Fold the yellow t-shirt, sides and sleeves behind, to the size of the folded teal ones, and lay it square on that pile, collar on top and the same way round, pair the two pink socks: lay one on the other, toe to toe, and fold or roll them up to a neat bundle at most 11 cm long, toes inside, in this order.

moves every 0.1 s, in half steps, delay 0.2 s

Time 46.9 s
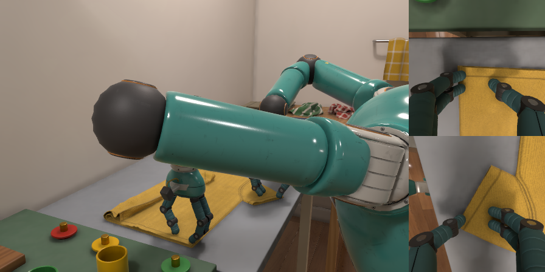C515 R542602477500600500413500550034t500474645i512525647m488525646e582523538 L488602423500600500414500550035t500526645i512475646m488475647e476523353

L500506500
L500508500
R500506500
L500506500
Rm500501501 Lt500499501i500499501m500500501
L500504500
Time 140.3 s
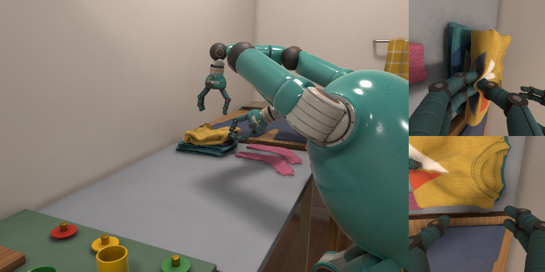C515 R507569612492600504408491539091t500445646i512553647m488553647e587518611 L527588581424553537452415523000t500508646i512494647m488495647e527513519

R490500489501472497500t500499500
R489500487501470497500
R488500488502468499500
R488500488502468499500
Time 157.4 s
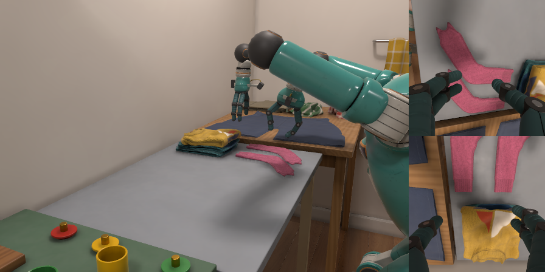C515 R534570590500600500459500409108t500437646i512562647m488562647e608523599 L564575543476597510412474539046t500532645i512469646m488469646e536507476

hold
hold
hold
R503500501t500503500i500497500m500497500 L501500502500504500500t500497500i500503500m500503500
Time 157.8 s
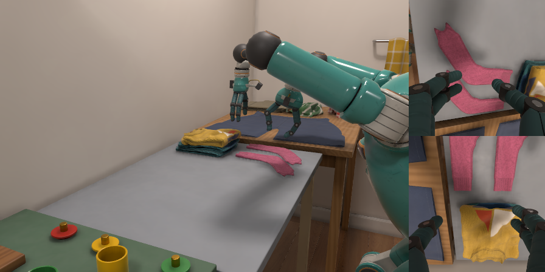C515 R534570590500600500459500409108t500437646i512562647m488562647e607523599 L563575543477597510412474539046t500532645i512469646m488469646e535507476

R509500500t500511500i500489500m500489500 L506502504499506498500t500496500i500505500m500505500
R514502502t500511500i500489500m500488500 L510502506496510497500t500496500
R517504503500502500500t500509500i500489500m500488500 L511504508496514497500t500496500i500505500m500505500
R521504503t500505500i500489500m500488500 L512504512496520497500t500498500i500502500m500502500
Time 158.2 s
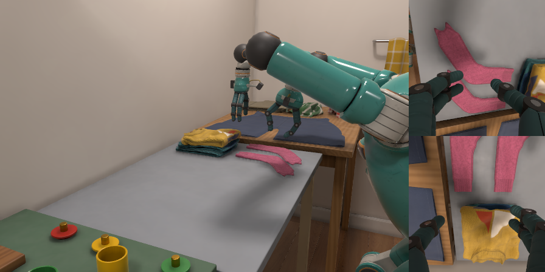C515 R535570590500600500459500409096t500443646i512556647m488556647e608523600 L564575543478597511413475542040t500529645i512472646m488472646e535507476

R527504505500502500500t500504500i500488500m500488500 L516506514496524495500t500490497i500507498m500507498
R531506505t500505500i500488500m500488500 L520506514494526496500t500498500i500502500m500502500
R533510504499502498500t500507500i500488500m500488500 L520508514494528496500t500492498i500507499m500507499
R533512504t500509500i500488500m500488500 L520510514493528495500t500503502i500498501m500498501
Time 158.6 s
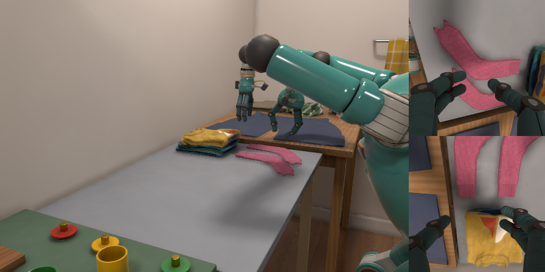C515 R540571591500600500458500409075t500450646i512543647m488542647e612523604 L567576546482598510420479556029t500523644i512477646m488477646e535509479

R533514504500502500500t500509500i500488500m500488500 L520512514493528495500
R530518503498504501500t500510500i500488500m500489500 L520512517495528494500
R529520504t500512500i500494500m500495500 L520514517495530494500
R526522503t500512500i500495500m500496500 L518516514493530495500
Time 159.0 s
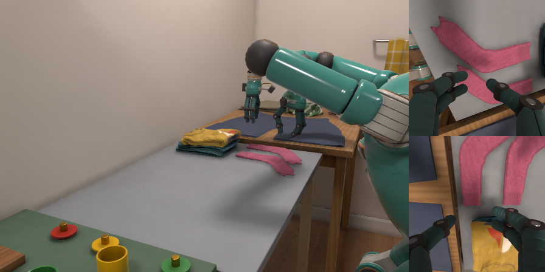C515 R547574591500600500457500410052t500460646i512530647m488528647e619523609 L571578549487599509433484572030t500524645i512477646m488477646e536511483

R524524504500502500500i500499500m500499500 L517518512494530496500
R521530503t500506498i500492498m500493498 L517520512494528496500
R519530502499502498500t500503500i500499500m500499500e514508511 L515520513495528494500
R513532500499502498500t500506499i500496499m500496499e511508508 L512522512495528494500
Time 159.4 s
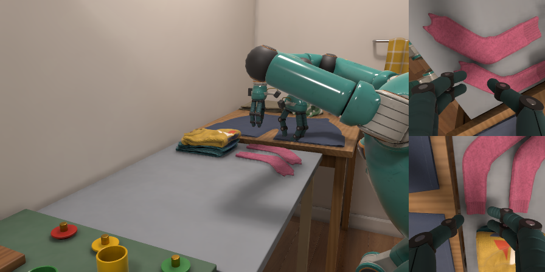C515 R552579592500600500455500411035t500472646i512524647m488524647e624525614 L576582552492599507450490586031t500525646i512476646m488476646e537515487

R512532501500504500500t500512497i500493498m500493498e508508507 L509524509493528495500
R509532500t500501500i500502500m500502500 L507524505494526496500
R505528502m500504501 L504522505496524495500
R503526501 L504520503496522495500
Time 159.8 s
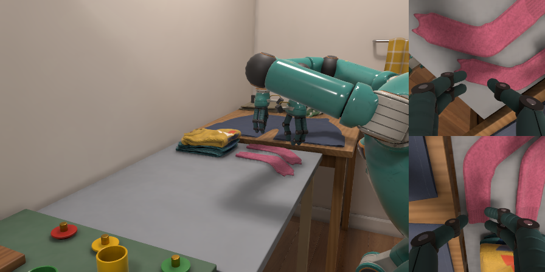C515 R555585592500600500453500412020t500481644i512518645m488518645e627527616 L578587554497600503469496595032t500525646i512476646m488476646e537520491

R502520499500502500500i500503501 L503516501496516497500
R502514499 L500512500497512499500
R500510500 L500510500499508498500
hold
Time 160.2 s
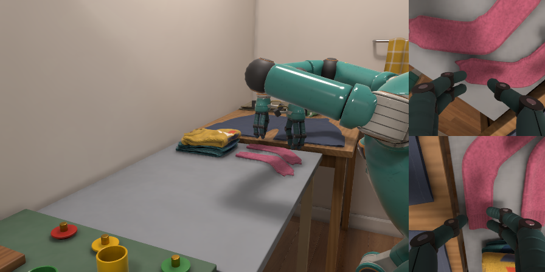C515 R556590592500600500452500412029t500476645i512523646m488523646e627530617 L579591554500600500482500598032t500525646i512476646m488476646e537524493

L500500500500502500500
hold
hold
R500504500 L500504500
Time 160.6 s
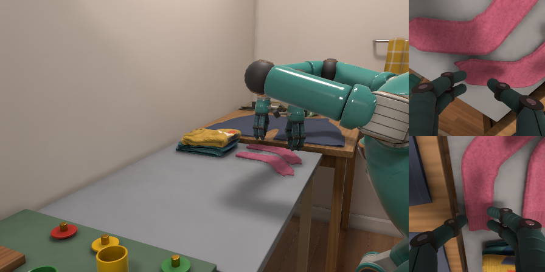C515 R556591593500600500452500412030t500476645i512523647m488523646e627530617 L579591554500600500486500599032t500525646i512476646m488476646e537525493

R500510500 L498510501
R499516498 L498516501
R499518498 L498520501
R499520498 L500522500
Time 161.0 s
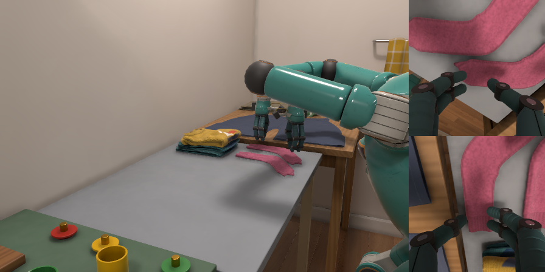C515 R556593593500600500452500412030t500476645i512523647m488523646e627531617 L579593555500600500486500599032t500525646i512476646m488476646e537525493

R498522496 L501522502
R498522496 L499520503e504506507
R499520498 L498520501e503504505
R500516500 L498516501
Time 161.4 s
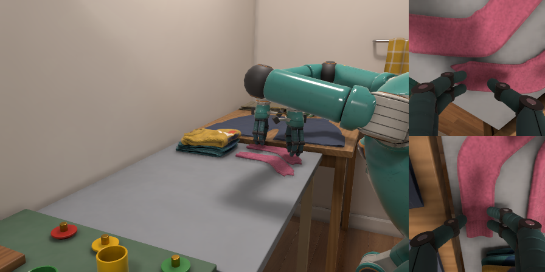C515 R555597592500600500452500412030t500476645i512523647m488523646e626533617 L579597555500600500486500599032t500525646i512476646m488476646e537528494

R499510498 L498512501
R499506498
L500502500
hold
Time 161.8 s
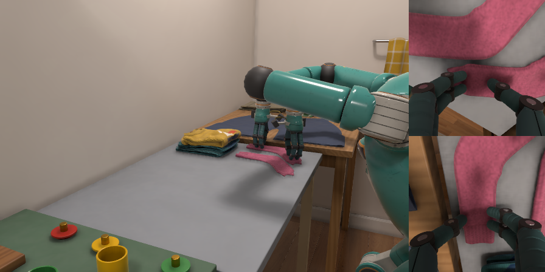C515 R555600592500600500452500412030t500476645i512523647m488523646e626535617 L578600555500600500486500599032t500525646i512476646m488476646e537529494

hold
R500502500
R500504500 L500504500
R500506500 L500506500
R500506500 L500506500
R500506500 L500506500
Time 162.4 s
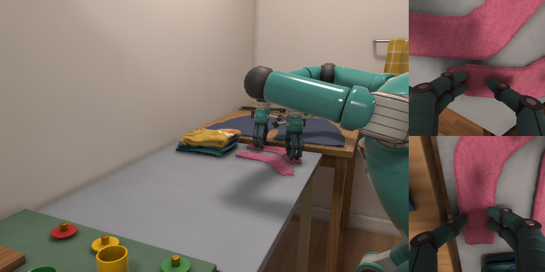C515 R555601592500600500452500412030t500476645i512523647m488523646e626535617 L578601555500600500486500599032t500525646i512476646m488476646e537529495

R500504500 L500506500
R500504500 L500506500
R500506500 L500504500
L500506500
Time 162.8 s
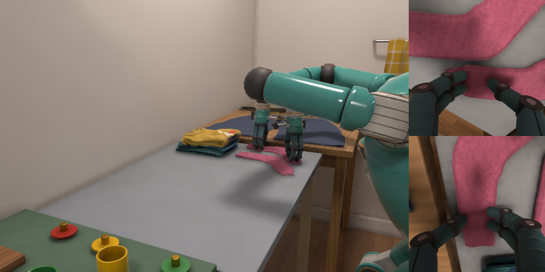C515 R555602592500600500452500412030t500476645i512523646m488523646e626535617 L579602555500600500486500599032t500525646i512476646m488476646e537530495

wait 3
R501506502 Lt500501500
Rt500500501i500501501m500501501
hold
hold
Li500499501m500499501
hold
Rt500499500i500501501
Rt500506500i500495500m500495500 Lt500496500i500505500m500505500
L499504503
R501506502i500495500m500495500 L499504507t500496500i500505500m500505500
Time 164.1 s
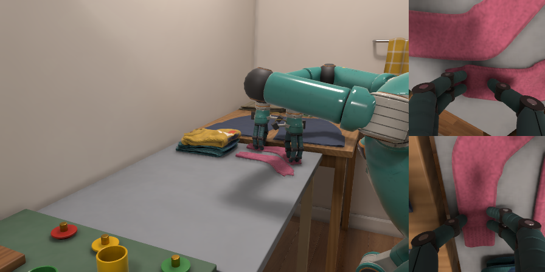C515 R555602592499600500452500412029t500476646i512523647m488522647e626535617 L579602555500600500486500599031t500525645i512477647m488477647e537530495

Rt500506500i500495500m500495500 L498504510t500496500i500505500m500505500
Rt500506500i500495500m500495500 L497506508t500496500i500505500m500505500
Ri500495500m500495500 L497506508t500496500i500505500m500505500
Rt500506500i500495500m500495500 L497504508t500496500i500505500m500505500
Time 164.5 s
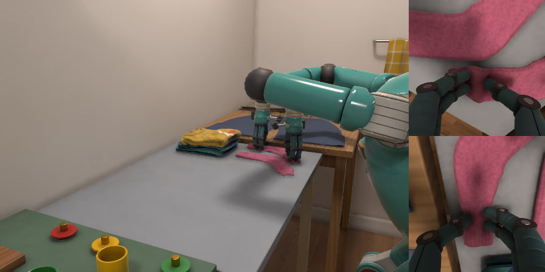C515 R555602592500600500452500412016t500483646i512517646m488517647e626535617 L578602556500600500486500599020t500519645i512482647m488482646e537530495

Rt500505500i500495500m500495500 L498504510i500505500m500504500
Rt500505500i500496500m500495500 Lt500497501i500505500m500504500
Rt500505500i500496500m500495500 Lt500497501i500505500m500504500
Rt500505500i500496500m500495500 Lt500497500i500504500m500504500
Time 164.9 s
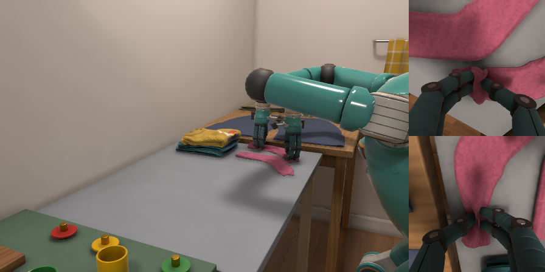C515 R555602592500600500452500412004t500490646i512512646m488511647e626535617 L578602558500600500486500599010t500515645i512488646m488488646e538531496

Rt500505500i500496500m500495500 L498506501t500496500i500505500m500504500
Rt500502500i500495500m500494500 Lt500495500i500505500m500504500
R500506500t500501499i500494499m500493499 Li500505500m500504500
Ri500493499m500498499 Lt500496500i500505500m500504500
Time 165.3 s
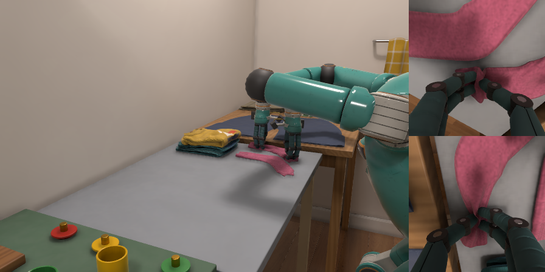C515 R555601592499600500452500412000t500493647i512510647m488508647e626535617 L578602558500600500486500599002t500511645i512493646m488492646e538531497

R501506502i500493499 Lt500501500i500505500m500504500
Ri500493499 L499506498i500505500m500505500
Rt500507497i500495498m500494498 Li500502500m500505500
Rt500518490i500487493m500485493 Lt500492497i500505497m500504498
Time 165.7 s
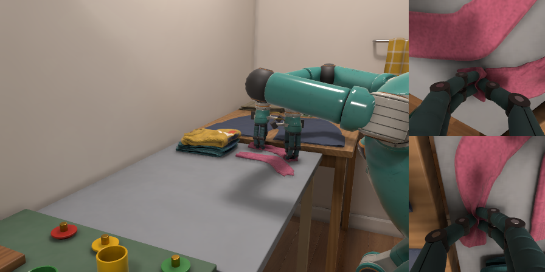C515 R555601591499600500452500412000t500491646i512506648m488507647e626535617 L578602558500600500486500599000t500511646i512496647m488495647e538531496

Rt500528483i500480488m500478488 Lt500481491i500513492m500511493
Rt500530481i500477487m500476487 Lt500471484i500521488m500519488
L500506500t500470482i500522487m500521488
hold
hold
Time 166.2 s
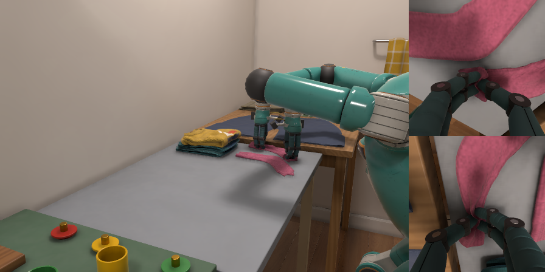C515 R555602591500600500452500412000t500493645i512505646m488506646e626535617 L578602558500600501486500599000t500509645i512497646m488497646e538531496

R501498502 L499500498
R501492502 L499494498498500501500
R500484500 L500486500
R499478498 L502478499
R496472497 L500472496
R496468495 L497468495
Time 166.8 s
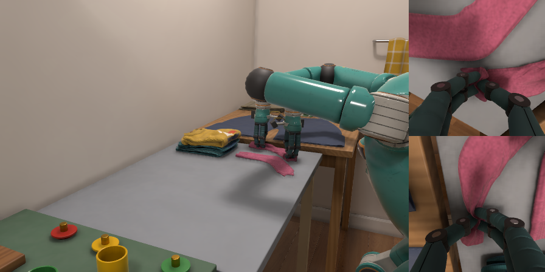C515 R555600592500600500452500412000t500493645i512505646m488506646e626535617 L578601558500600500486500599000t500509645i512497646m488497646e538530497

R495468494 L496468493
R496472493499500498500 L496472493
R496478491 L496478491
R493484490 L495482489
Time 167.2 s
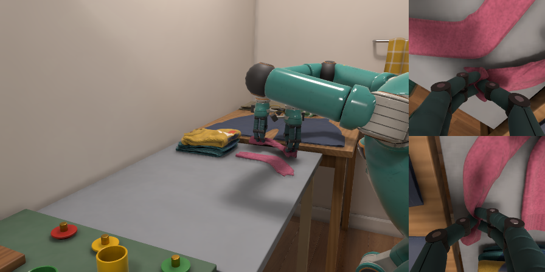C515 R554594591500600500452500412000t500493645i512505646m488506646e625532616 L578595557500600500486500599000t500509645i512497646m488497646e538526495

R491488487 L495488485
R490492480 L490490480
R487494473 L487492473
R484494468 L484494468
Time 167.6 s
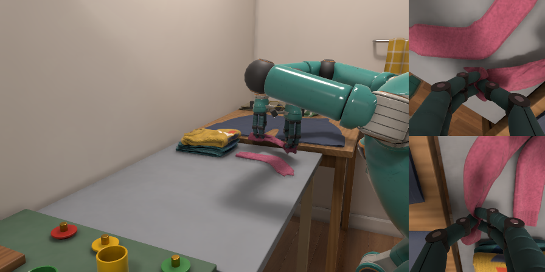C515 R553590588501600499452500412000t500493645i512505646m488506646e624531615 L576591555500600500486500599000t500509645i512497646m488497646e537524492

R480494463 L481494462
R479494461e471492477 L481494461
R481496461e476490478 L481496461
R482498464 L481498462
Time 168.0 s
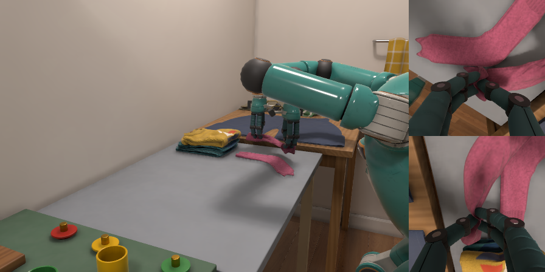C515 R550588582501600500452500412000t500493645i512505646m488506646e619531612 L573589548500600500486500599000t500509645i512497646m488497646e533523486

R484500468 L486500467497498499500
R487498473 L489500472
R489502477 L489504477
R490508480 L489508478
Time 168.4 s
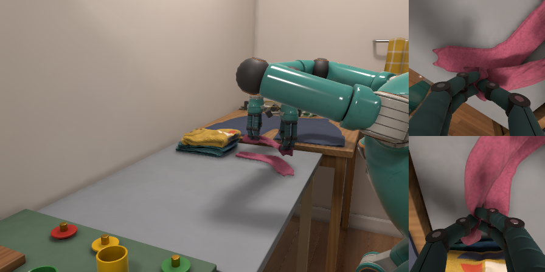C515 R546588574501600500452500412000t500493645i512505646m488506646e613529607 L569588540500600500485500599000t500509645i512497646m488497646e529523478

R491514482 L490514480
R492518484 L492516484
R492522484 L493520486
R494524487 L493524486
